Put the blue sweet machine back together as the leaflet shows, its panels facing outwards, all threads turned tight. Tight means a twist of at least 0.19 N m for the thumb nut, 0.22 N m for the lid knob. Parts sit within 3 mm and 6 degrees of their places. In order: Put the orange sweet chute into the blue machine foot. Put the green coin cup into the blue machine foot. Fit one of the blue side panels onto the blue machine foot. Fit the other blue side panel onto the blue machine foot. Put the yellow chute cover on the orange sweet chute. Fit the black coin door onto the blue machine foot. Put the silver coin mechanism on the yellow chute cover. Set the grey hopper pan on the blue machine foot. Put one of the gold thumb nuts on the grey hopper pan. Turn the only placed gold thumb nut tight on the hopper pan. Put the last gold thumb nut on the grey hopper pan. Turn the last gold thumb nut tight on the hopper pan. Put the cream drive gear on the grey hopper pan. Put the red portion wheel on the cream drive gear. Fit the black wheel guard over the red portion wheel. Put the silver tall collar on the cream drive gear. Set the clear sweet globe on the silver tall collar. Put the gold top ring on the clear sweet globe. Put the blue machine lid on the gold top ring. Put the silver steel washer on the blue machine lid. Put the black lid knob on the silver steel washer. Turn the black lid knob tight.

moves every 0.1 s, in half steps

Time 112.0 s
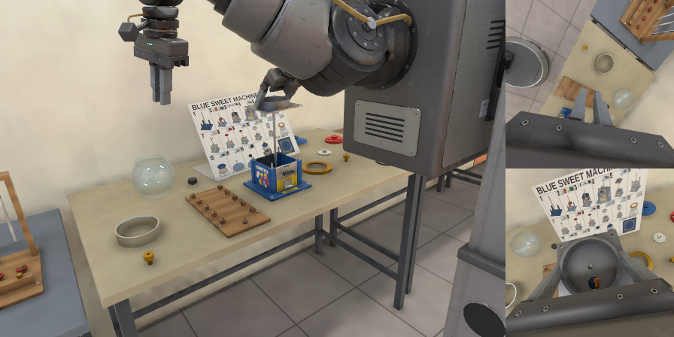C522 R512555514465574557584499553104e577467500 L450534427482598511423479561014e449459360

R502512501
R503514499
hold
hold
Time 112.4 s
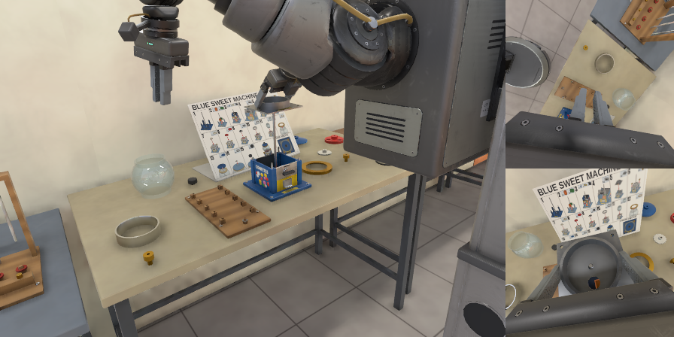C522 R512555514464573559585499553104e576467500 L451534426482598512423479560014e449459360

hold
R499506497504500488500
R496498495509500480500
R496498495508500481500
